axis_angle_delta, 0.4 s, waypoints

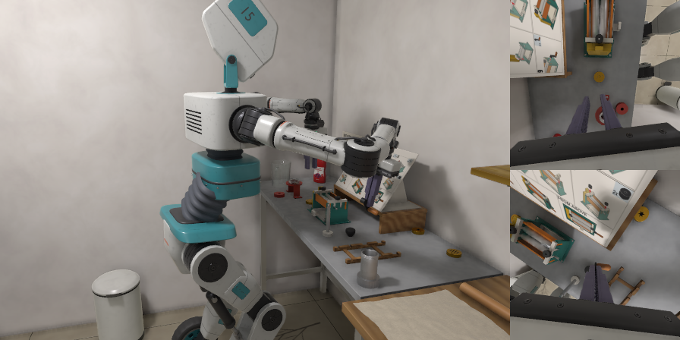R 439 -299 122, -4 18 -98, 19 -96 -19, 3. L 487 111 157, 0 0 -100, -100 4 0, 26. Base. Camera -431 -1195 536, 43 87 -24, 90 -44 -1

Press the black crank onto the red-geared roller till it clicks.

right position: -1.9 7.3 -1.7; rotation: -0.33 0.69 -0.64 27.4; gripper: 0.0
left position: 0.0 0.0 0.0; rotation: -0.81 0.58 0.10 0.1
base: 0.0 0.0 0.0
